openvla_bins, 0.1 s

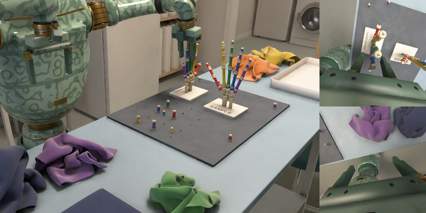R -317 -94 1002, -2 90 43, -66 31 -68, 110. L 111 -204 1382, 7 85 51, 76 29 -58, 46. Base. Camera 1391, 2 -90 -43

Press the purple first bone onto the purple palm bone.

128 128 128 128 128 128 255 126 126 123 128 128 128 133 128 128 128
